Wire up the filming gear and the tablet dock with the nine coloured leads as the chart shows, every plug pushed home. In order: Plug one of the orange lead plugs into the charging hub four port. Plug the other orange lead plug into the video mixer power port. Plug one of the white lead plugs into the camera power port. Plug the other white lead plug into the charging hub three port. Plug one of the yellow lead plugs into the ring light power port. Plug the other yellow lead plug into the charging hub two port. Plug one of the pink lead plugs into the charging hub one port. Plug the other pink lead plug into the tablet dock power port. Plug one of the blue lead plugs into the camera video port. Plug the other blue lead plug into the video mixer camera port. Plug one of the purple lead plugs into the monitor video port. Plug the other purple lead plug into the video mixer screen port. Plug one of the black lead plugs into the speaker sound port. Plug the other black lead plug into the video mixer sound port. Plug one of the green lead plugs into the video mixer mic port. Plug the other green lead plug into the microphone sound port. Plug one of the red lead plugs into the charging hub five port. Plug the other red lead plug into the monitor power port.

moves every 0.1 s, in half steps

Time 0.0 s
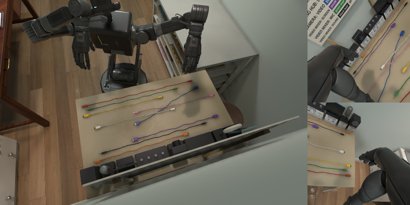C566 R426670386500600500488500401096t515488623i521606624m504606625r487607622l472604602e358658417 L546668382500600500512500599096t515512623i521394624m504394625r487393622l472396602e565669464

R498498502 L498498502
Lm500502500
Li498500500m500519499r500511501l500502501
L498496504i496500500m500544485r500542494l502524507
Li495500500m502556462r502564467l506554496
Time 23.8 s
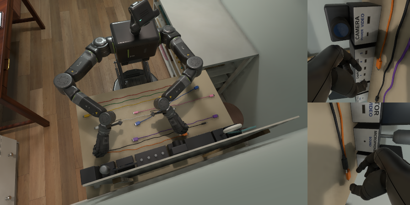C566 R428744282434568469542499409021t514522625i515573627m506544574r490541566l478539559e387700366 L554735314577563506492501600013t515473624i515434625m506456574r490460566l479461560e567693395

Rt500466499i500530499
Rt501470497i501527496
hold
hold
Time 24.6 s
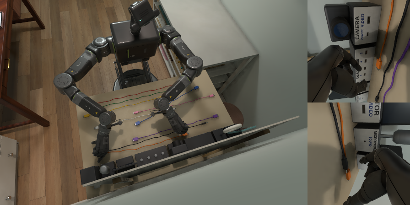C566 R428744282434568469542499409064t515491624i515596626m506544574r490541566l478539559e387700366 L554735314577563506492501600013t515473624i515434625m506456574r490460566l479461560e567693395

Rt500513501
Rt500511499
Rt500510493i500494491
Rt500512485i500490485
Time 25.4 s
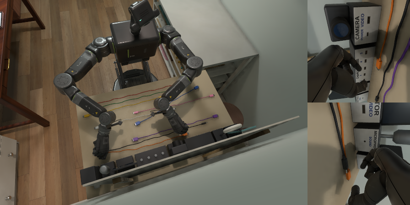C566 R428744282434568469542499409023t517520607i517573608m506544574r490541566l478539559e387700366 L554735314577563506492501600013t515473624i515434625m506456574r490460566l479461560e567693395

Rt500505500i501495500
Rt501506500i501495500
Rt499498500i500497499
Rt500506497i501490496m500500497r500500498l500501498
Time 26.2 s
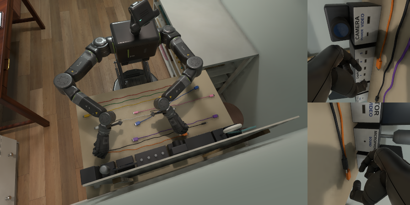C566 R428744282434568469542499409008t517530605i518563607m506543574r490541566l479539559e387700366 L554735314577563506492501600013t515473624i515434625m506456574r490460566l479461560e567693395

Rt500499500
Rr500500501
Rt500499500
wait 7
R500496500500502498500
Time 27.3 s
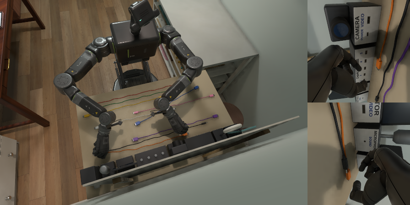C566 R428744282434568469542499409012t517528606i518566608m506543574r490540566l479539560e387700366 L554735314577563506492501600013t515473624i515434625m506456574r490460566l479461560e567693395

R500494498502506496500
R500490496502508496500
R498488494502508496500
R496488490502510496500
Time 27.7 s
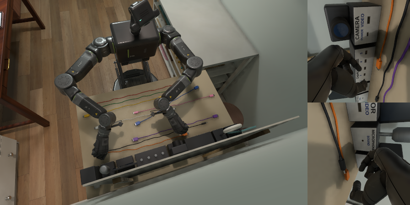C566 R427743281435571473538500407012t517528606i518566608m506543574r490540566l479539560e388700366 L554735314577563506492501600013t515473624i515434625m506456574r490460566l479461560e567693395

R498488490502510494500
R498490492502510494500
R496490494502510496500
R498490496500508498500
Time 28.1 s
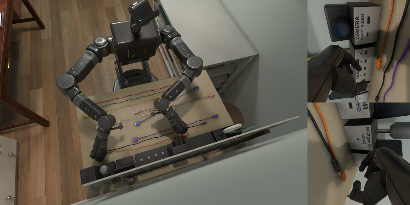C566 R426742279435574480530500405012t517528606i518566608m506543574r490540566l479539560e391699364 L554735314577563506492501600013t515473624i515434625m506456574r490460566l479461560e567693395

R500492498500504498500
hold
R500496500
hold
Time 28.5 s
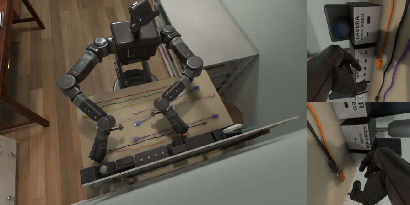C566 R426741278436574481529500404012t517528606i518566608m506543574r490540566l479539560e392699364 L554735314577563506492501600013t515473624i515434625m506456574r490460566l479461560e567693395

R502496502
hold
R502500504500502500500 L502502498
R500504504500506500500 L502508492
R500514504500510500500 L503518484
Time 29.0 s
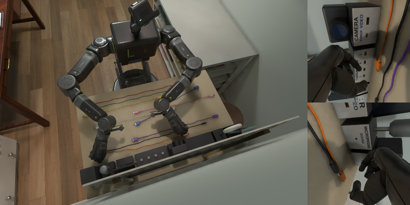C566 R426742278435574483526500403012t517528606i518566608m506543574r490540566l479539560e392699364 L554736313577563506492501600013t515473624i515434625m506456574r490460566l479461560e566694395

R498522506500512500500 L503530476500502500500
R498526508500514500500 L503536478
R500526506500512500500 L503536486
R502522506 L502530496
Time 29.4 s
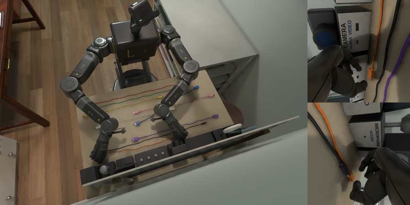C566 R426748279434575489518500402012t517528606i518566608m506543574r490540566l479539560e395702362 L554744308577563505493500600013t515473624i515434625m506456574r490460566l479461560e563699393

R500520504 L502528502
R500514502498502500500 L502520502
R500510502 L502516502
R502508502 L502510502
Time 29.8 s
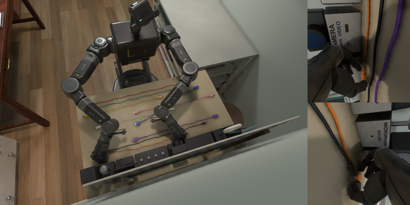C566 R426751279434575489516500401012t517528606i518566608m506543574r490540566l479539560e395704362 L555749308577563505493501600013t515473624i515434625m506456574r490460566l479461560e563702393

L500506504
R502502504 L500500502500500500500
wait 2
Lt501500500
Ri499500500
Rt501503500i500497500 Lt501497500i500502500
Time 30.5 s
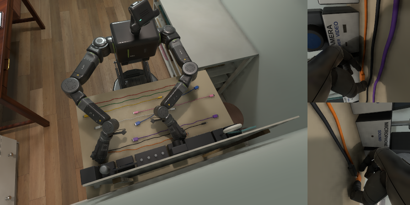C566 R426752279434575488516499401012t517528606i517566607m506543574r490540566l479539560e395704362 L555749308577563505493500600013t514473624i515434625m506456574r490460566l479461560e562703392

Rt501505500i501495500 L500498504t501495500i500503500
R502500502 L500498506i500504500
Ri500495500 Lt501495500i500504500
Ri500495500 Lt501496500i501504500
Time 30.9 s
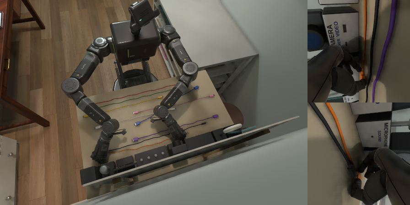C566 R426751279434575489516499401005t518533606i518562608m506543574r490540566l479539560e395704362 L554749309577563505493500600006t514468624i515437625m506457574r490460566l479461560e563703393

Ri500495500 Lt501496500i501505500
Rt500502500i501495500 Lt501496500i501505500
Rt500503500i501495500 Lt500498499i500503499
Rt500499500i500499500 Lt501493498i501507497m500500498r500500499l500500498
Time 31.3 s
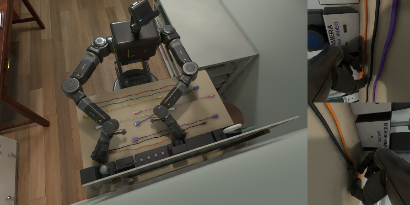C566 R426751279434575488516499401002t518534606i518559608m506543574r490540566l479539560e396704362 L554749309577563505493501600004t515467625i515438626m506457574r490460566l479461560e563702393

Rt500501499i500498499m500500499r500500499l500500499 Lt501489496i502512496m500500497r500500497
Rt501504497i501495497m500500497r500500497l500500497 Lt501491497i501509497l501500497
Rt501506497i501494497l501500497 Lt501493498i501506498m500500497r500500497
R500500504m500500497r500500497 Lt501492498i501508498m500500497r500500497l501499497
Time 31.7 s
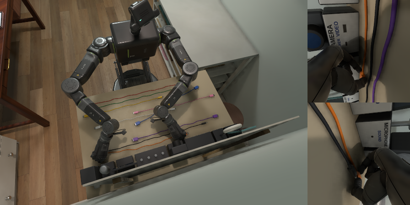C566 R426751279434575489516499401002t518534605i518559607m506543572r490540564l479539558e395704362 L554749309577563505493501600003t515466624i516439625m506456571r490460563l479461557e563703393

R500496504t500506498i501493497m500500497r500500497l501501497 L502494504t501495499i501504499m500500497
R500492504m500500497 L502490504i501505499m500500497r500500497l500500498
R500486504m500500497r500500497 L502486502m500500497l500500498
R502484504t501504498i501495498m500500497r500500497l500500498e504488498 L502484502m500500497r500499498l500499498
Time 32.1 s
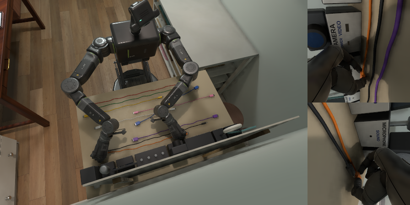C566 R426750279434575489516500401002t518534606i518558608m506544568r490540561l479540555e395704362 L554747309577563505493500600004t515467624i516439625m506456567r490460560l479460554e563702393

R502488502t500502499i500497499m500500497l500500498
Rr500501498l500501498
Rm500501499 L500498502
Rr500502500l500501500
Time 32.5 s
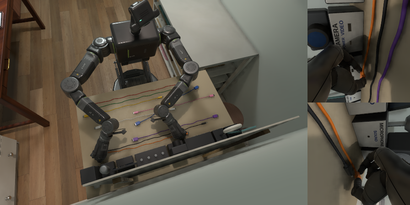C566 R426749279434575489517500401002t518534606i518558608m506544566r490541558l479541553e395702362 L554747309577563505493500600004t515467624i516439625m506456566r490459559l479459553e563701393

hold
hold
hold
L504498502
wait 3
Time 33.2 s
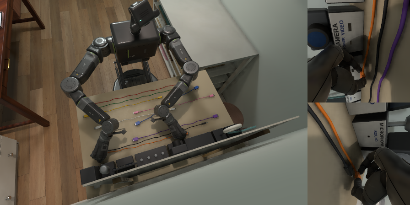C566 R426749279434575489517500401002t518534606i518558608m506544565r490542559l478541553e395702362 L555747309577563505493500600004t515467624i516439625m506456566r490459559l479459553e563701393

R500494504t500503499i501496498m500500501 L500496506t501493498i500506498
R500492504t500506498i501494497m500500499r500500499 L498494512t501489497i501510497r500499499e500492500
R500486504r499501498l500500499 L497488518t502488496i502511496m500499498r500499498l500499499
R502478506500498500500t501507497i501493496m500500498 L495480526l500499498
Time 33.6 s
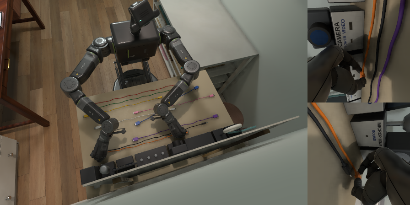C566 R426748279434575489517500401002t518534606i518558608m506544565r490542558l478541553e395702362 L554745311577563505493501600003t515466624i516440625m506456565r490458558l479459552e564700393

R499462516500496500500m500501498r500501498l500501498 L491468536500502500500t502488496i502511496m500499498r499499498
R497448526500492500500 L488456544
R492436540500488500500 L484444551500504500500t501487496i501512496m500500499
R492432552500482500500 L482440559500504500500t502484495i502515495
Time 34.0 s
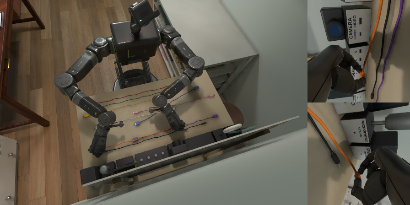C566 R425737285435575484524500403002t518534606i518558608m506545563r490543556l478542551e389698365 L551736320578563503496501600003t515466624i516440625m506455563r490457556l478458551e570695396

R490440560500474502500t500508496i501492496 L479442563500506500500t502482494i503518494e523462519
R490454562502470502500t501509496i502491496 L479452563502508500500t503479492i504520492
R490466562502466500500t501510495i502490495 L479462563502510500500t503477491i504523491
R492478560502462500500t501512494i502488493 L480470561502512500500t503474489i503525489
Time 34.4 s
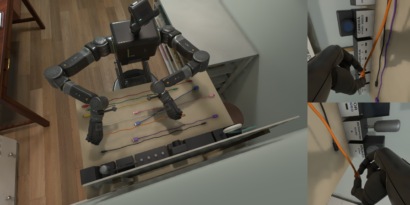C566 R422728298440574469546500411002t518534606i519558608m506545563r490543556l478542551e375696374 L546727333578563498503500600002t514465624i519440625m506455563r490457556l478458551e575688401

R498484552500462500500t501514493i502487492 L484476551500518500500
R504488540500464498500t501515492i503486491 L490480540500522500500t506475490
R515494525502464498500 L497490524500528502500t508478492i501521491r500499499
R525496513502464500500e481498519 L504496510500532502500t508486496i499514495e539496532
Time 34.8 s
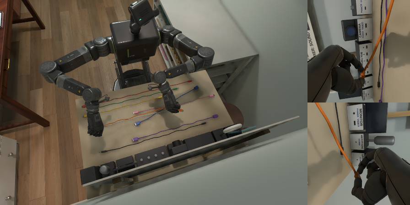C566 R424727304451574454568500427002t517535606i520558608m506545563r490543556l478542551e365697384 L544724340576563483521501598000t512464623i524442625m506455563r490457556l478458551e582686406

R536498505502464500500t502512493i501487492 L508502500500536500500t508488496i497512495
R544498502500464500500t502508496i501491495m500500499r499501499 L512502494500538500500i493513495
R556498498500464500500t502507496i501492495 L514504491500540502500t507487496i499513496
R564496499502464498500i501493496 L516506489500540502500t504484494i502514495
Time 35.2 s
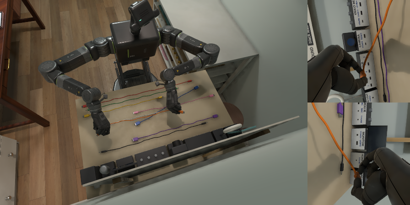C566 R435727303464574444585501447002t518534606i519558608m506545562r490544556l478542551e365697384 L546725337568563463547501588003t519466624i516440626m506455563r490457556l478458551e592687414

R572494497502466498500 L519506485498538502500t501481493i503517494
R578496497500466500500 L519506483498538500500t500479492i503520492
R588496496500466500500e537490465 L519504481500538500500t500477491i504522491e532510541
R594496496500466498500e546488462 L521502477500538502500t501475489i505525489e530506541
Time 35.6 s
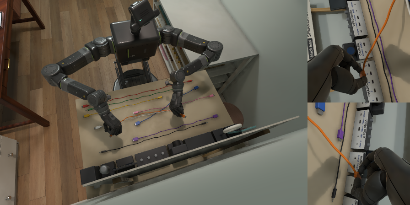C566 R453726302480575437595501470002t518534606i518558608m506545562r489544556l478542551e371696378 L549726332555563446570501572002t518465624i517440626m506455563r490457556l478458551e600691423

R600494494500466498500t500507497 L523500475500536502500t501475489
R604498494500466500500t500509496i501492496 L525500475500536502500
R606498494500468500500t500508496i501493496 L523498473498536502500
R606500494500468500500t500507497 L525498473498536502500
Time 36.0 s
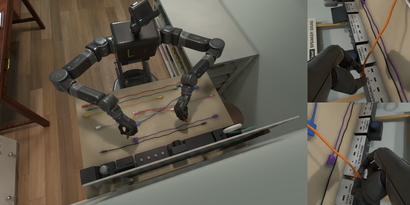C566 R476726300495575434600501494002t518534606i518558608m506545562r489544556l478542551e384694369 L553727325538564433586502551002t518465624i515440625m506455563r490457556l478458551e604692430

R602500494500468498500t501509496i502492496e574500461 L523500475500536502500
R596504494500470498500t501510495i502491495e571500467 L521502475500532500500
R590512494500474498500t501512494i502489494 L519508477498528500500
R584520493500478500500t501513493i502488493 L517516479498526500500t500479492i504522491
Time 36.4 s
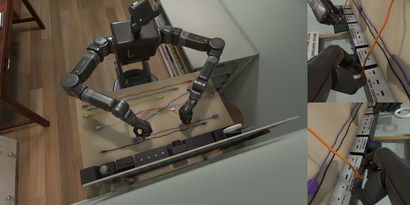C566 R494728299508576435599501512002t518534607i519558608m506545562r489544556l478542551e399695361 L557728320524564427594503533002t518465624i515440625m506455563r490457556l478458551e605692431

R580526495500480500500t501515492i502487492 L517520479498524500500t499487496i503515495
R574528497498482498500t501511494i502490494 L513522480500522500500t498490497i502512496
R564528497498484498500t501511494i500489493 L511522484500518500500
R552522498500486500500t502512493i497488492 L509516486498514500500t501488496
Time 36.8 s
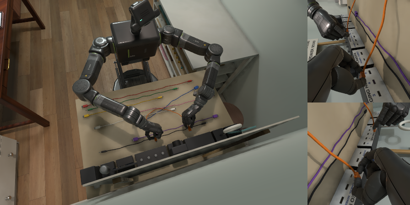C566 R512735297517576437596501527002t517535606i521558608m506545562r489544556l478542551e413700357 L560733315511563423598504517003t515466624i516440625m506455563r490457556l478458551e604701428

R536514499500490500500t502508496i499491495 L504512492498510500500i502511496
R522508501500494498500t502506497i498493496 L502506496500508500500
R510502500
L498498500
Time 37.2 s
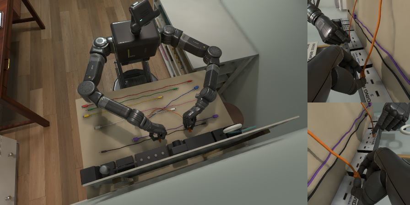C566 R517737297520576438595500531002t519534607i519557608m506545562r489544556l478542551e418703356 L561735314507563423599504513003t515466624i516440625m506455563r490457556l478458551e603704426

Ri501494496
hold
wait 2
R496498502 L496496502
R494498500
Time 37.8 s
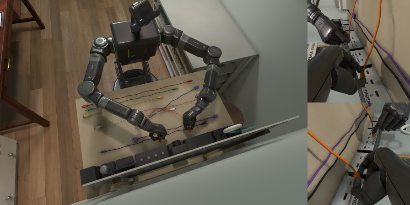C566 R517737297520576438595500530002t519534606i519557608m506545562r489544556l478542551e418703356 L561735314508563423599504513003t515466624i516440625m506455563r490457556l478458551e603704426

hold
hold
hold
R500504502500500504500 L496504500500498500500
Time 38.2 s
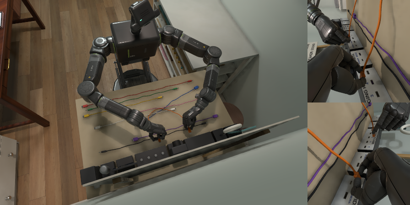C566 R517737296520576438595500530002t519534606i519557608m506545562r489544556l478542551e418703356 L561735314508563423599504513003t515466624i516440625m506455563r490457556l478458551e603704426

R500512500502500508500e516494499 L496512500500496500500e496500496
R502522498506500510500 L496524498502494502500e496502494
R502526498506502512500 L498528496502492502500
R502524496506502512500 L498526494502494502500
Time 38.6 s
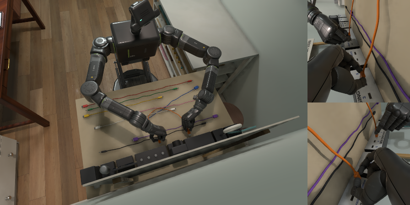C566 R517743296513579440595507530002t519534606i519558608m506545562r489544556l478542551e422702356 L561740313511564424598505518003t515466624i516440625m506455563r490457556l478458551e603705426

R502514494504500508500 L498518494502496500500
R502506494 L500506494
R500502496 L500500496
hold
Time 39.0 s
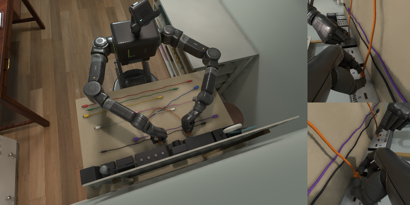C566 R518744294511580441595509530003t519534606i519558608m506545562r489544556l478542551e426703356 L561742311511565425598505519003t515466624i516440625m506455563r490457556l478458551e602706424

hold
hold
R498498500498500502500 L498498500
R500498496498500504500 L498498498498498500500
R500498494498500506500 L498498496498498498500
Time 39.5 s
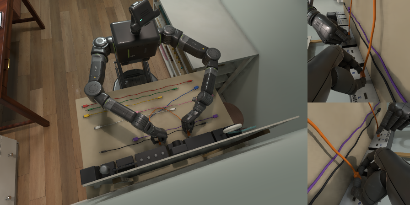C566 R518745293510580441595511530003t519534606i519558608m506545562r489544556l478542551e427703356 L561743311512564424598505520003t515466624i516440625m506455563r490457556l478458551e602706424

R500498492 L500498494
R500498492 L500498492
R500498494 L500498494
R500498494 L500496494498502500500
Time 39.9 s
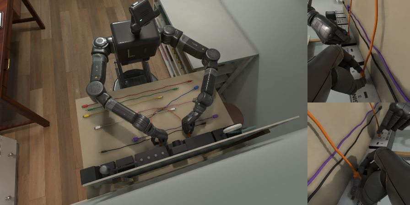C566 R518745292509580440595512530003t519534606i519558608m506545562r489544556l478542551e429703356 L562742309512564424598504519003t515466624i516440625m506455563r490457556l478458551e601706423

R498498494t500508496i501493496 L502496494
R498498494t499510495i501492496 L502498494t502487496i501513496
Rt500511494i502490495 Lt502485495i502515495
Rt500513493i502489494 L502500496t502482493i502518493
